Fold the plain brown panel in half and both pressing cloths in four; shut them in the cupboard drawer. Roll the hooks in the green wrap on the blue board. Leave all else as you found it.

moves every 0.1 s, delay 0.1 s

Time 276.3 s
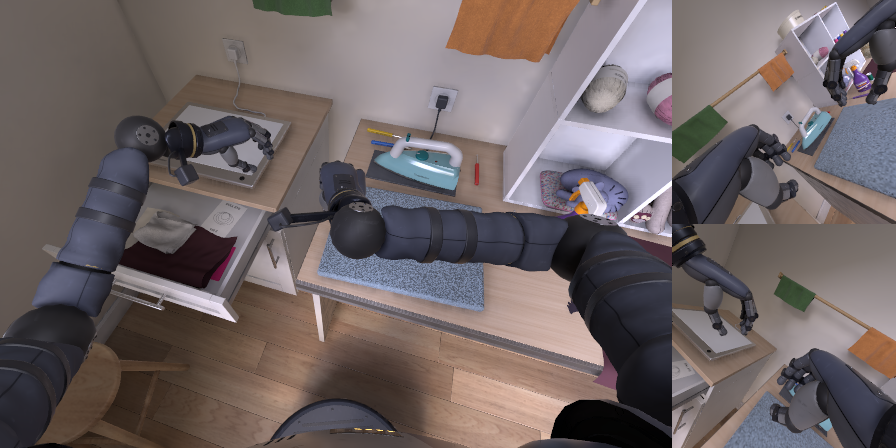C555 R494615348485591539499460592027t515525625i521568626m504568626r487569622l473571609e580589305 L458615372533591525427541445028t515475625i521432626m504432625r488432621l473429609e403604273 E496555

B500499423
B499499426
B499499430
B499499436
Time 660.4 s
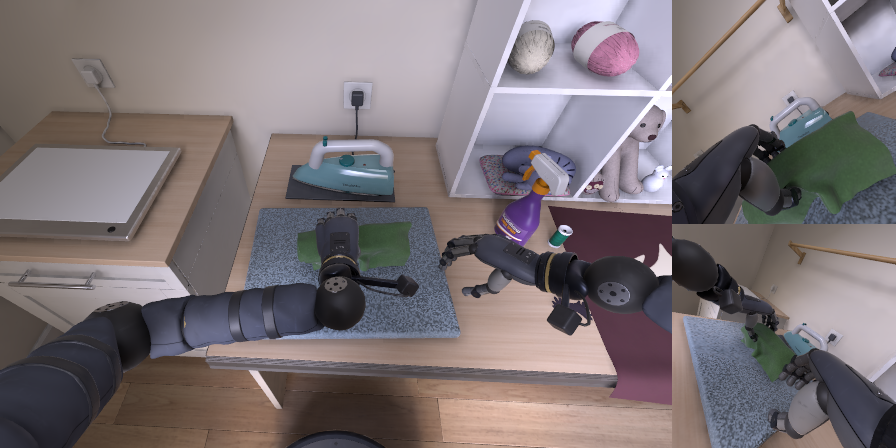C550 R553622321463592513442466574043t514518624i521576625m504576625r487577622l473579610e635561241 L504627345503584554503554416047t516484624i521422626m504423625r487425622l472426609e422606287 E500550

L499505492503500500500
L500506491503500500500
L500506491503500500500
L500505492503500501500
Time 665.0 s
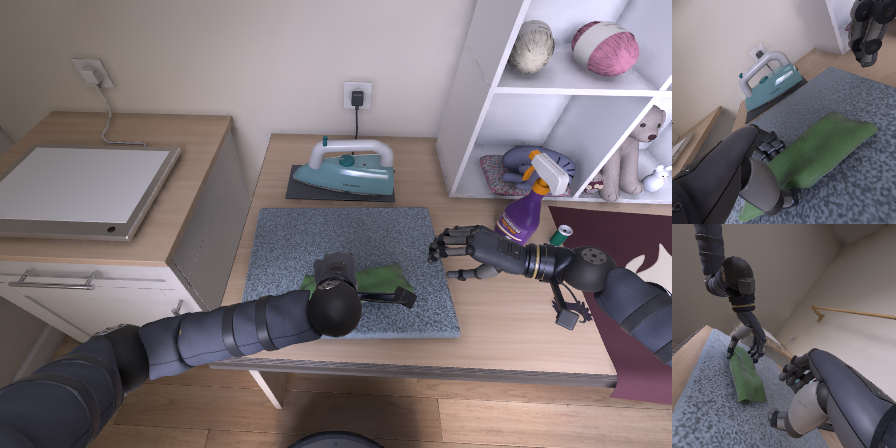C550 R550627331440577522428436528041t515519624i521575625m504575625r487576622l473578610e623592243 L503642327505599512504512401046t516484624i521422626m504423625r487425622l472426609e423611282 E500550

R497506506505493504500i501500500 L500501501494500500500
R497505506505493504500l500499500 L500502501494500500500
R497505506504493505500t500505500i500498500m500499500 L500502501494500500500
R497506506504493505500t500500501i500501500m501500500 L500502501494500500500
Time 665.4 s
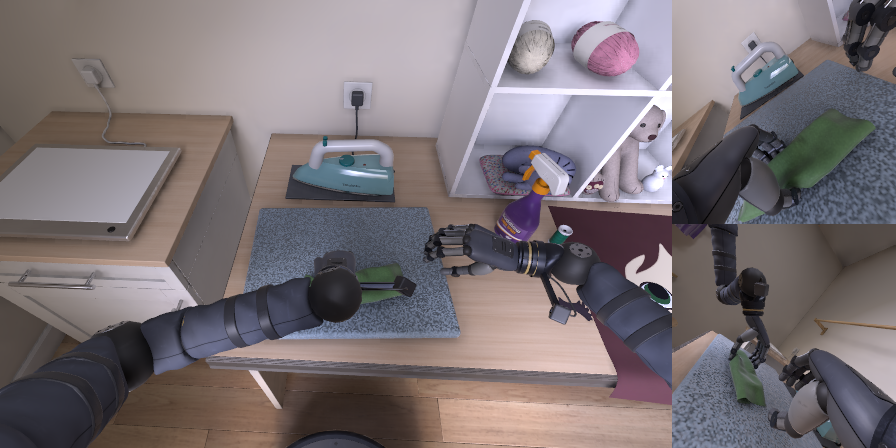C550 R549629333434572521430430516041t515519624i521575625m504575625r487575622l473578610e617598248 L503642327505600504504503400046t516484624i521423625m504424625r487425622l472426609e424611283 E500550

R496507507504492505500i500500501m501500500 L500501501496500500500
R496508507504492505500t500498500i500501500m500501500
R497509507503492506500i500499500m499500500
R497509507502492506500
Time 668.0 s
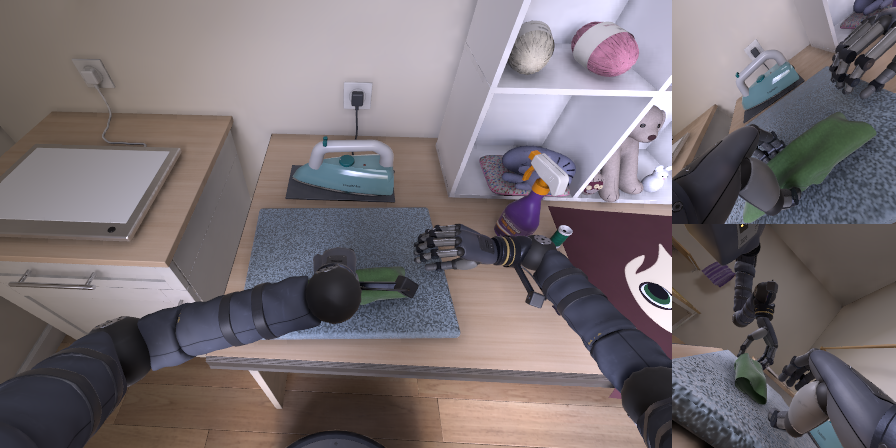C550 R545636339418556509443418492040t515519624i521574625m504574625r487575622l473577610e601607266 L503637325505600507501506400046t516484624i521423625m504424625r487425622l472427609e423609284 E500550

L501495487500502500500
L501495486500502500500
L501495486500502500500
L500496486
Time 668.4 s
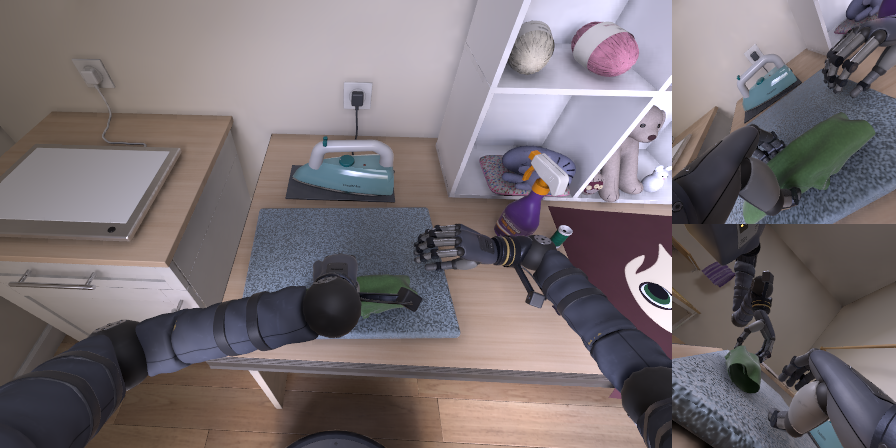C550 R545636339418556509443418492040t515519624i521574625m504574625r487575622l473577610e601607266 L504635319505600507499507400046t516484624i521423625m504424625r487425622l472427609e423610283 E500550

L500496487500502500500
L501496487e499500501
L501498486499502500500t500487498
L501500485
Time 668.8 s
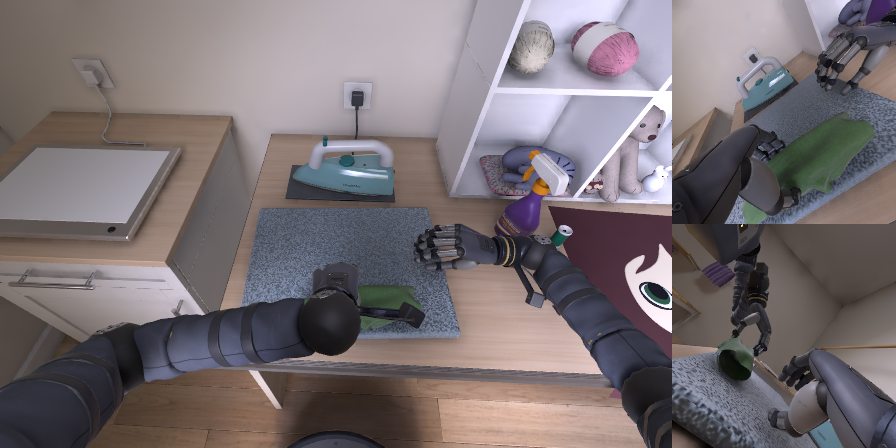C550 R545636339418556509443418492040t515519624i521574625m504574625r487575622l473577610e601607266 L504633314505600507497507400046t516484624i521423625m504424625r487425622l472427609e423611282 E500550

R500499500 L500502485499502500500
L500502485499502500500
L500502485498502500500
L501502485
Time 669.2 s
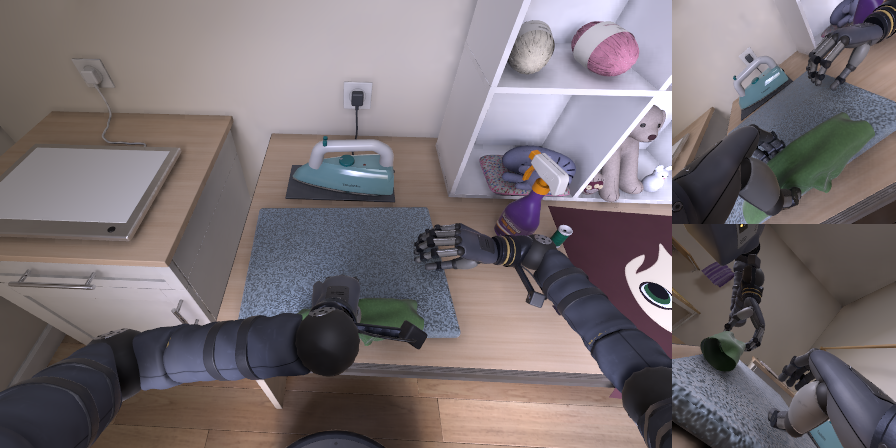C550 R545636339418556509443418492040t515519624i521574625m504574625r487575622l473577610e601607266 L504634307506600505493505400046t516484624i521423625m504424625r487425622l472427609e422612280 E500550

L501501485499502500500
L501502486499502500500
L500504490
L500506494
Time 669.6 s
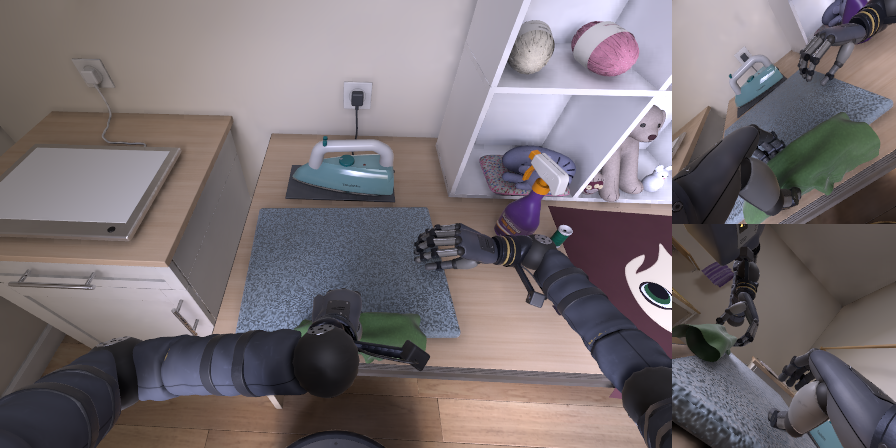C550 R545636339418556509443418492040t515519624i521574625m504574625r487575622l473577610e601607266 L504635301506600503491504400046t516484624i521423626m504424625r487425622l472427609e422614278 E500550

L499507496501500500500
L499508497
L500508497e498500499
Re503497500 L500507497501500500500
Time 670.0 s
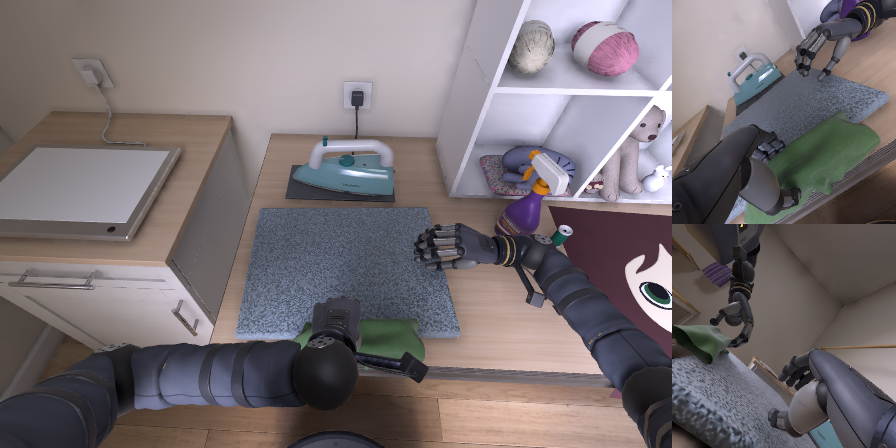C550 R545636339418556509443418492040t515519624i521574625m504574625r487575622l473577610e601607266 L504638300506600504491505400046t516484624i521423626m504424625r487425622l472427609e422615276 E500550

L500503498
R500500500 L500501499
hold
hold
hold
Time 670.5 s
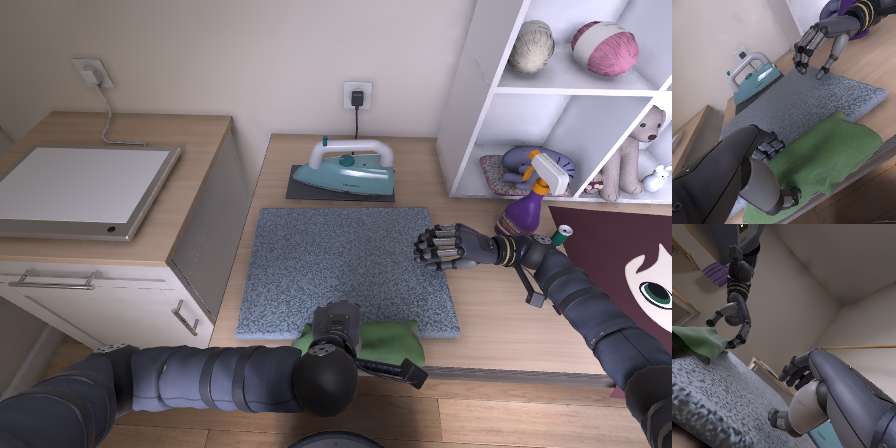C550 R545636339418556509443418492040t515519624i521574625m504574625r487575622l473577610e602606266 L504639299506600505491505401046t516484624i521423625m504424625r487425622l472427609e421615276 E500550

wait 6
L500498502
L500497505499500500500
L500496507
L500496506499500500500
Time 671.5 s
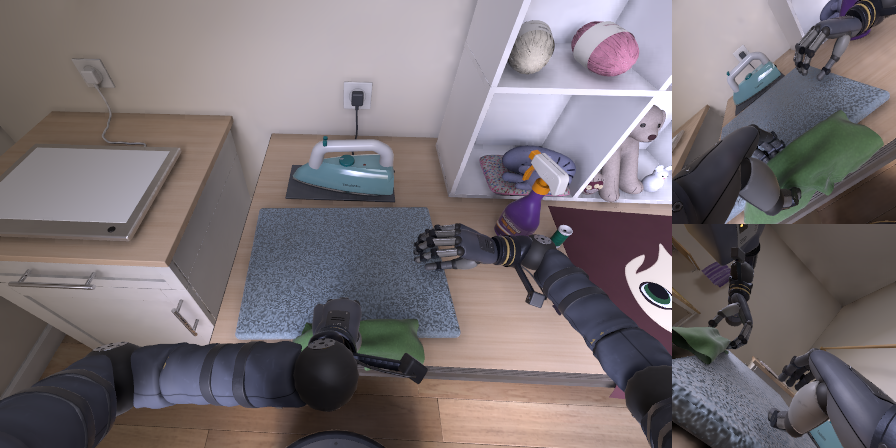C550 R545636339418556509443418492040t515519624i521574625m504574625r487575622l473577610e602606266 L504639300506600504491505400046t516484624i521423626m504424625r487425622l472427609e421614277 E500550

L500496506
L500496506
L500498507499500500500
L500500508
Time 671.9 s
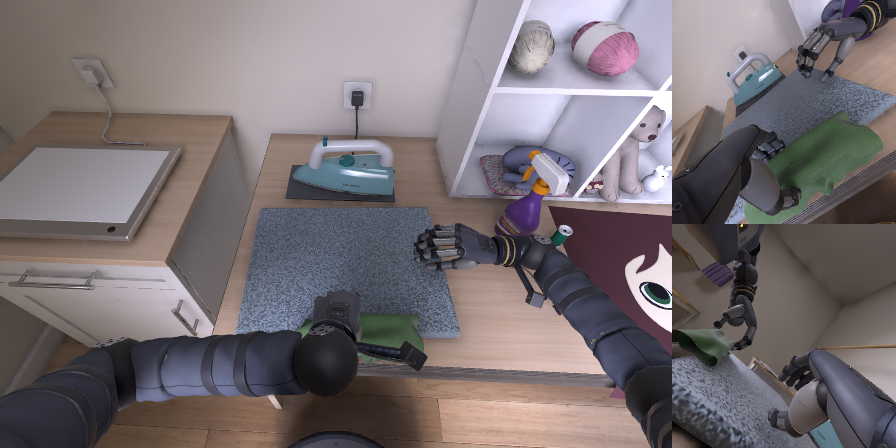C550 R545636339418556509443418492040t515519624i521574625m504574625r487575622l473577610e602606266 L504637303506600503491503400046t516484624i521423626m504424625r487425622l472427609e422613278 E500550

L501501509499500500500
L500501508499500500500
L500501508499500500500
L500501508499500500500
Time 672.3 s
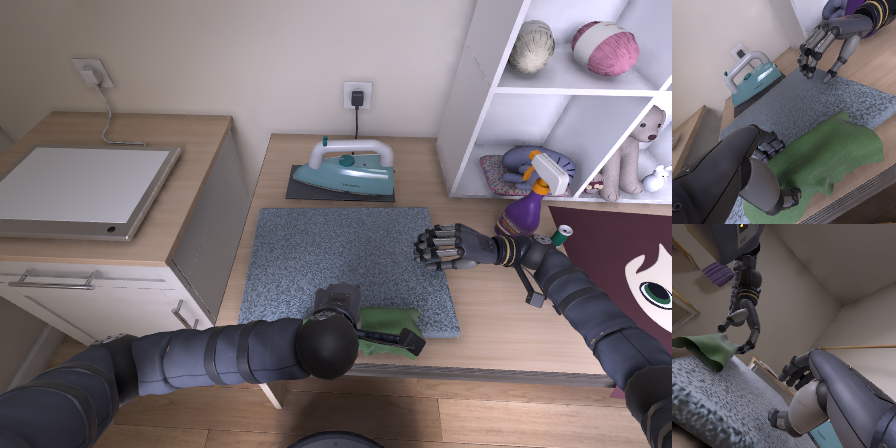C550 R545636339418556509443418492040t515519624i521574625m504574625r487575622l473577610e602606266 L504638307505600501491502400046t516484624i521423626m504424625r487425622l472427609e422613279 E500550

L500501508499500500500
L500501508499500500500
hold
L500500502
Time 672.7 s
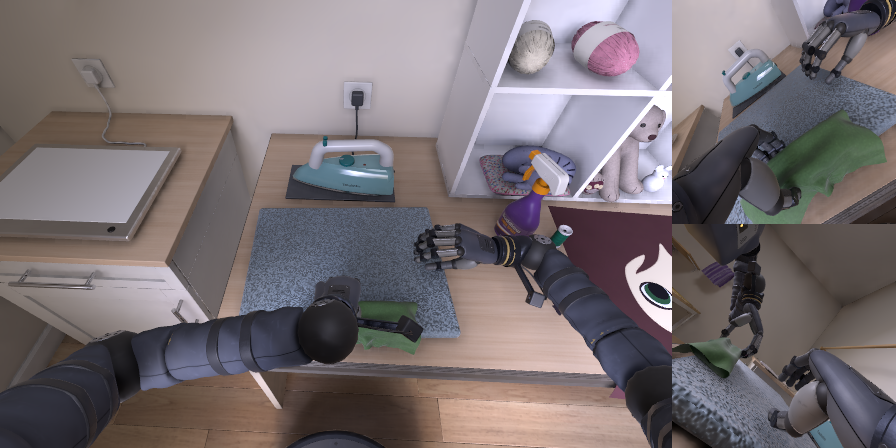C550 R545636339418556509443418492040t515519624i521574625m504574625r487575622l473577610e602606266 L504638310505600500491500400046t516484624i521423626m504424625r487425622l472427609e421612280 E500550

hold
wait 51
L500502501499500500500
L500504502
L500506503499500500500
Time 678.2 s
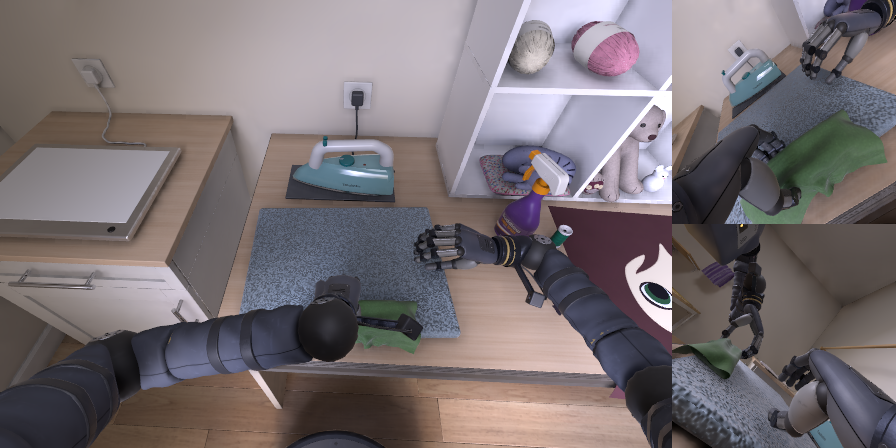C550 R545636339418556509443418492040t515519624i521574625m504574625r487575622l473577610e602606266 L504639310505600499491500400046t516484624i521423626m504424625r487425622l472427609e421612280 E500550

L500506503499500500500
L500505503499500500500e499498503
L500505503499500500500
L500505503499500500500
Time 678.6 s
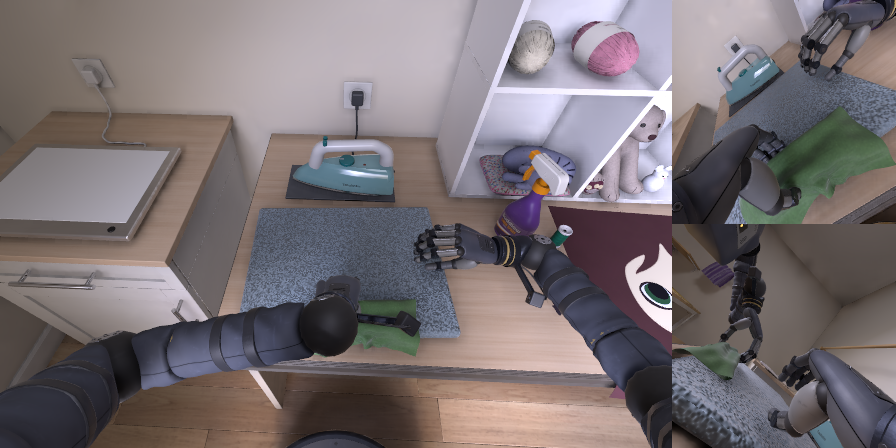C550 R545636339418556509443418492040t515519624i521574625m504574625r487575622l473577610e602606266 L505641312505600498491498400046t516484624i521423625m504424625r487425622l472427609e421612280 E500550

L500505503499500500500
hold
hold
hold
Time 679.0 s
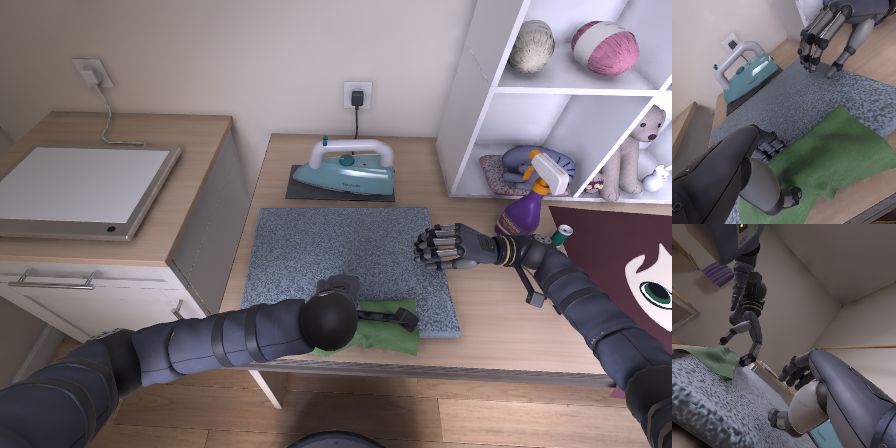C550 R545636339418556509443418492040t515519624i521574625m504574625r487575622l473577610e602606266 L505643313505600496491497400045t517484624i521423626m504424625r487425622l472427609e421612281 E500550

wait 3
L500500499499500500500t499488499m500502500
Lt499492499i500504499m501500500r500501500l500497500
L500499500499500500500t499498500i499500500m500498500r500497499l500493500
L500498501496500501500t499506500i500493500m500492500r500490499l501490500
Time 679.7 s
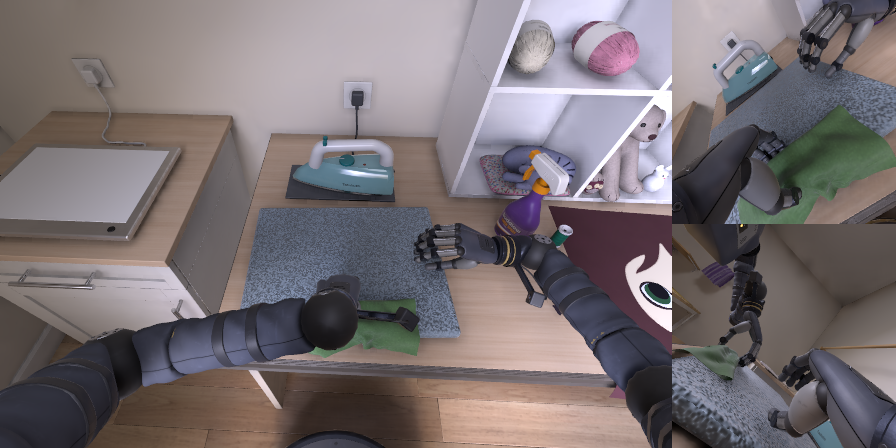C550 R545636339418556509443418492040t515519624i521574625m504574625r487575622l473577610e602606266 L505643312505600495491496400046t516484624i521422625m504423625r487425622l472425609e421612281 E500550

L500497503492500501500t499504500i500497500m500496500r500494499
L501496504490500501500t499509500i500493500m500493500r500492500l500491500
L501497504490500501500t499504500i500497500m500498500r500497500l500496500
L500498504494500500500t500502500i500498500
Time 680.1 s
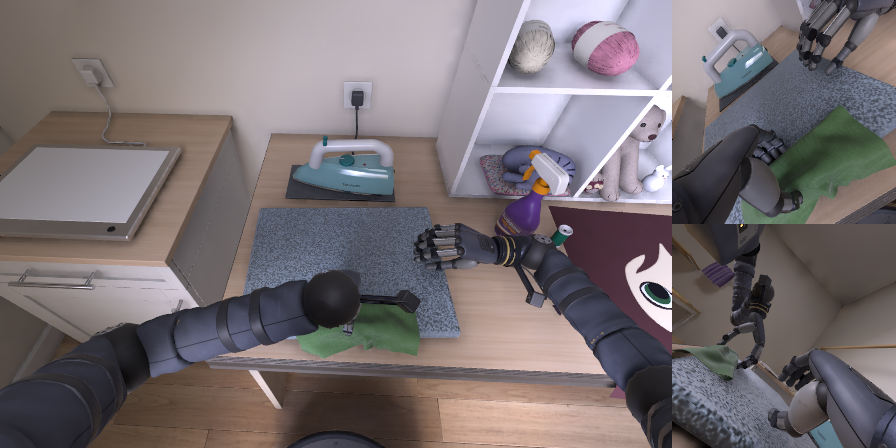C550 R545636339418556509443418492040t515519624i521574625m504574625r487575622l473577610e602606266 L505642313504599484492484402060t515491624i521416626m504416625r487416621l472413609e423611282 E500550

L500499505t500498500r500503500l500504500
L500500505499500500500t500493500i500502500m500501500r500506500l500505500
L500500505t500496500i500503500m500503500r500503500l500502500
L500500504i500501500m500501500r500503500l500503500
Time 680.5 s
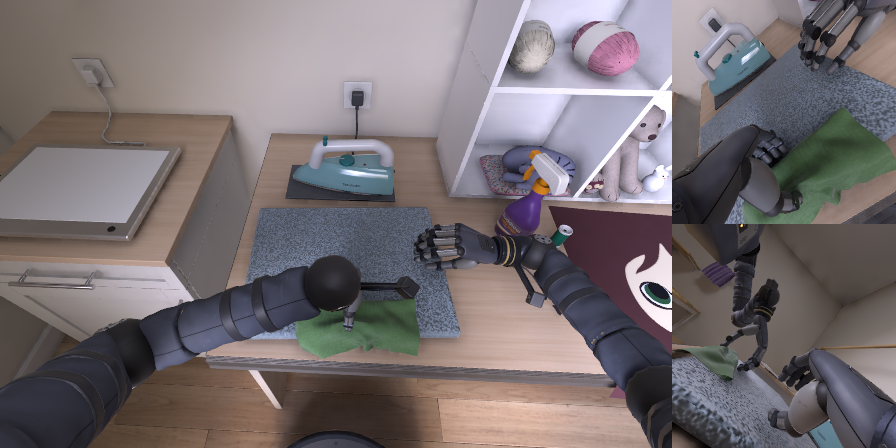C550 R545636339418556509443418492040t515519624i521574625m504574625r487575622l473577610e602606266 L505641315504598479492480402056t515488624i521416625m504416625r487419621l473417609e424610284 E500550

L500500504499500500500t500494500i500504500m500503500r500503500l500503500
L500500505t501500500i500501500m499500500
L500500505t500496500i500503500m500502500r500503500l500502500
L501501503502500500500t500499500i500503500m500503500r500501500l500500499
